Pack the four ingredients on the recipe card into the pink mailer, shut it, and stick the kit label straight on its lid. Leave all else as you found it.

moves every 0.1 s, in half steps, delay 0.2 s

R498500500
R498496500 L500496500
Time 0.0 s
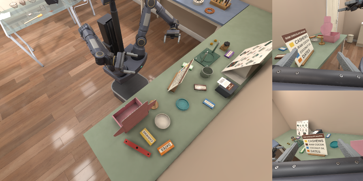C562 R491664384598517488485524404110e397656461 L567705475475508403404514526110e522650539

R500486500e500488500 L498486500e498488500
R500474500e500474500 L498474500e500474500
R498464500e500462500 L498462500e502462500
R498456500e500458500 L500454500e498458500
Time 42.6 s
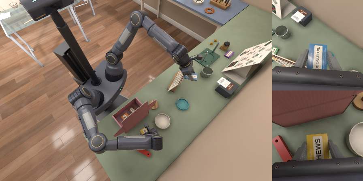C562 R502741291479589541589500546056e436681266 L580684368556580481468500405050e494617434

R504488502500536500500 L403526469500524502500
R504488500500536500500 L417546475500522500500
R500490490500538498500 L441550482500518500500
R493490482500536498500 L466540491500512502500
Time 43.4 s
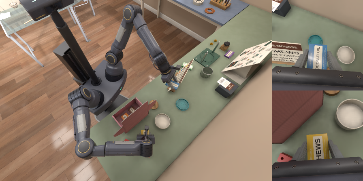C562 R501738286502589546600500496056e423678260 L556695360550581469447500415050e487613437

R457490421500536500500 L498498502
R455490416500536500500e434496490
R453490414500536500500e436500492
R451490414500538500500e438492496
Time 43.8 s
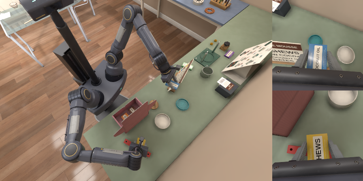C562 R493736270514589544595500469056e409675257 L556695360550581469447500415050e487613437

R453488414498536500500e448492498
R455490418498534500500e456496500
R464490435500528500500e468494501
R474492455500520500500e476494503
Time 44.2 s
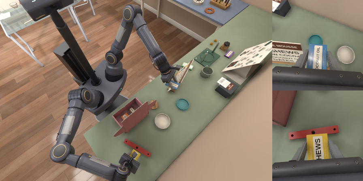C562 R482734248527589537581500442056e393674256 L556695360550581469447500415050e487613437

R487496480e494498500
hold
R500498502500500500500
hold
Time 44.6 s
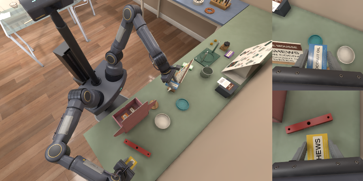C562 R478733242530589535576500435056e390673256 L556695360550581469447500415050e487613437

B499500499
B493503492
B481509479
B468517464
B457523452
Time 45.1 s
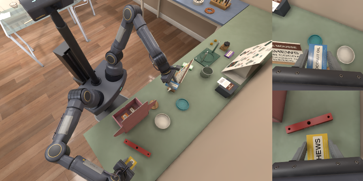C562 R475733242531589535575500434056e384673259 L554696358549581468446500416050e486613438

B451526444
B448527441
B451526444
B455523449
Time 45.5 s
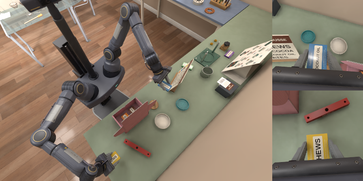C562 R441732253536589530564500423056e353673285 L537695357544581461434500425050e482613445

B464518459
B476512472
B490506487
hold
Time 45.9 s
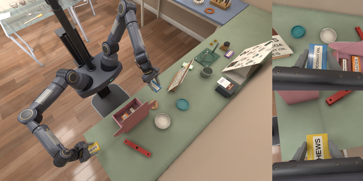C562 R414733266539589525554500416056e334673304 L522695356539581456425500434050e480613449

hold
hold
R496496506
hold
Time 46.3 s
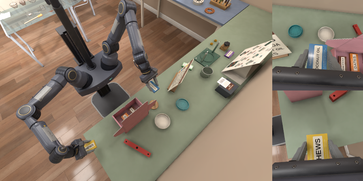C562 R410733268540589524552500414056e331673308 L520696355537581455423500436050e480613450

hold
hold
R507492516500508500500
R515484533500518500500
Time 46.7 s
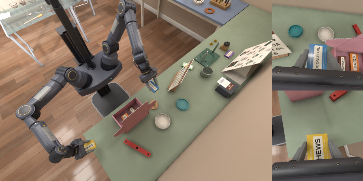C562 R410733268540589524552500414056e330673309 L520695356538581455423500436050e479613450

R526474551498526500500
R534468563500532500500
R536466569500536500500
R537468571500538500500
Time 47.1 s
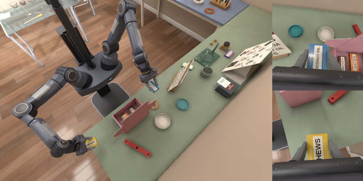C562 R414730276543589517539500408056e326666312 L520695356538581455423500436050e479613450

R534468569500538498500
R534468569500538498500
R538470567502538500500
R542474563502538500500
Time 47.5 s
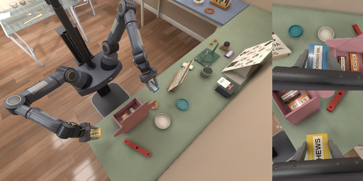C562 R422723290546589505511499401056e325651319 L520695356538581455423500436050e479613450

R548480554500538500500
R552486546500538500500
R561492540500540500500
R567500532500538498500
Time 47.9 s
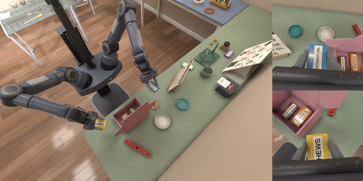C562 R431719303545589492483500401056e336635323 L520695356538581455423500436050e479613450

R573506525500538498500
R573508521500538500500
R575508521500540500500
R575508521500540500500
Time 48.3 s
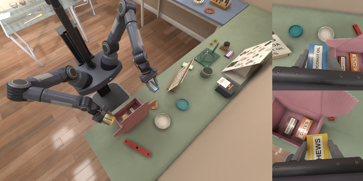C562 R444719308542589481459500409056e350630324 L520695356538581455423500436050e479613450

R573508523500538500500e598520494
R571512519500536498500
R564528508500530498500
R554548492500522500500
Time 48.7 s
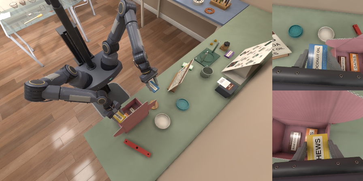C562 R461722312535589470435500424056e372632323 L520695356538581455423500436050e479613450

R534568487
R516578487
R506574492500500498500
R502566498
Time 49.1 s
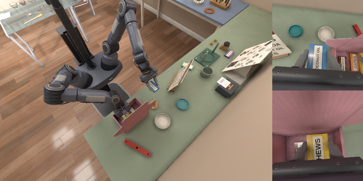C562 R473734311529589464423500436056e390643320 L520695356537581455423500436050e479613451

R500550500
R498532500500500500511
R498516500
hold
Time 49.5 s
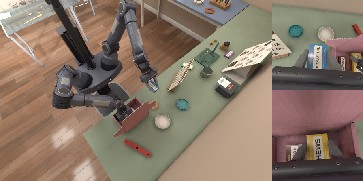C562 R474747310530589464423500436056e394648319 L520695356537581455423500436050e479613451

hold
R496498502
hold
hold
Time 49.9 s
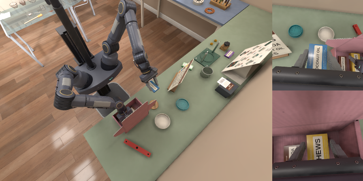C562 R474749310530589464423500436067e395649318 L520695356537581455423500436050e479613451

hold
hold
R498476502 L488512492
R498448502 L473528481
R496418504 L457546468
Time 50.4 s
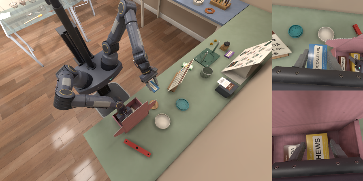C562 R473749310529589465423500436067e395649318 L520695356538581455423500436050e479613451

R490402506500500500483e460454511 L444556458
R466406513 L438558450
R437424516500500500460 L434554446
R418442511500500500460 L430548444
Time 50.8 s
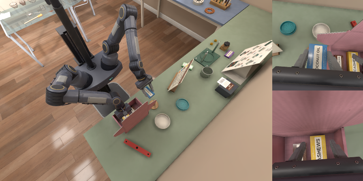C562 R472731311530589464423500436067e389641321 L511706348537581455423500436050e481615441

R414452493500500500460 L428544441
R444460454500500500473 L430540440
R481466423 L434536446
R501474424 L448530458
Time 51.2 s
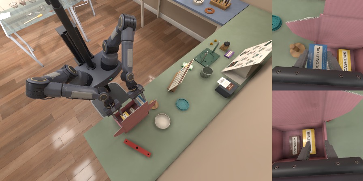C562 R455717309530588464423500436027e369628326 L494718334538581455423500436050e479620420

R504482446 L465518471
R503488472 L482508489
L494500498
hold
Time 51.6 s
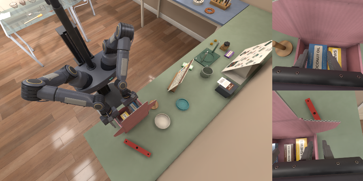C562 R456714297530589465423500436025e367630324 L486723327538581455423500436050e476623412

hold
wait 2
L504512496
L510528490
L513548486
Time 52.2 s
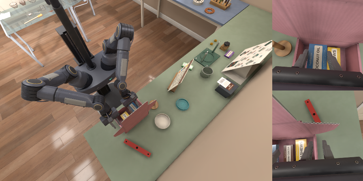C562 R456713296530588464423500436025e367630324 L486723327538581455423500436050e476623411

L515562485
L512570490
L506570494
L502556500
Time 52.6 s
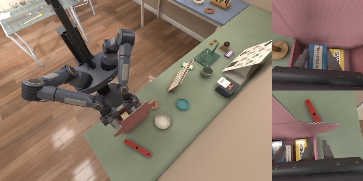C562 R456714296530588464423500436025e367630324 L489735323537581455423500436050e478632402

L500544502
L500530502
L500524502500500500511
L498512502
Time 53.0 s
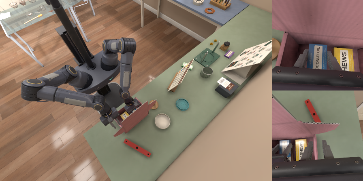C562 R456713296530588464423500436025e367630324 L490747322538581455423500436050e478638396

L500504502
hold
hold
L498500502
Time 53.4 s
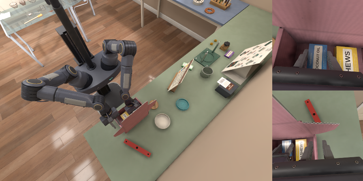C562 R456713296530588464423500436025e367630324 L490749322537581455423500436054e479639395

hold
hold
hold
R498492502500492500500 L498476504
R494486500500484498500 L498450504
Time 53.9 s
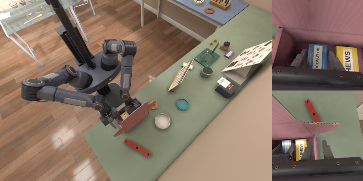C562 R456714296530588464423500436025e367630324 L490749322537581455423500436061e479640395

R488480498500474496500 L498420504
R484476497500466496500 L496402508500502500490
R484472497500462496500 L489398520500510500500
R484470497500460494500 L481404535500518500474
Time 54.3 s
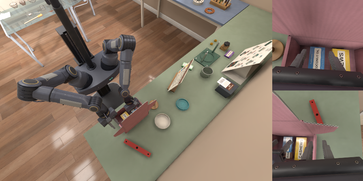C562 R454710296538588470436501423025e359630324 L489734323537581455423500436061e477630403

R482472497500460494500 L476420547498528500500
R482472497498462494500 L474434555498536500463
R484472497498462496500e455534482 L484446555500538500500
R484472499500460496500 L496452546500538500500
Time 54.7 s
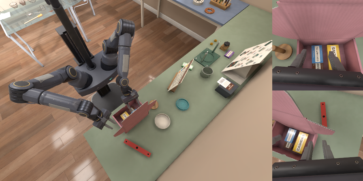C562 R450704294548586482461503408025e348633322 L484717332528581448412499452061e478619422

R482474499500462496500 L513462534500538500500
R482474499500462494500 L527468525498538500500
R482472499500462494500 L535470521498538500500
R482474497500462496500 L537470519500540500500
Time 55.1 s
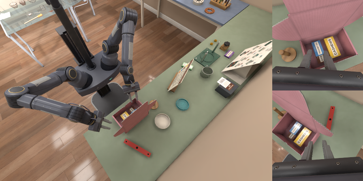C562 R447699294553584495485504401025e342639319 L486709339515580442403500475025e482616435

R484476497498460496500 L539472519500540500500
R486480495498460496500 L539474521498538500500
R494486488500462496500 L537472521498538500500
R501494482500462496500 L537472521498540500500
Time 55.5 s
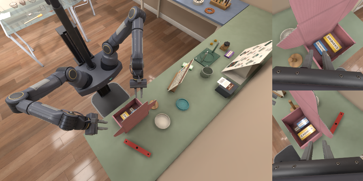C562 R443694292556582511514503401025e337647315 L494703343497580440400499503024e494624449

R511506476500462496500 L537472521498540500500
R519516467500464494500 L539474519498538500500e547564514
R527524461500464494500 L541480515500538500500e548572498
R529528461498464496500 L544488506500538500500e541568481
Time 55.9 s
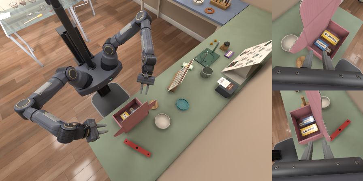C562 R445694286553580528545502411025e346659307 L503696347478579443406499535024e507639458

R525526469498472498500 L548496496500538500500
R517518477498480498500 L550504486498538498500
R506506488500490498500 L553516476498538498500
L555522470500536500500
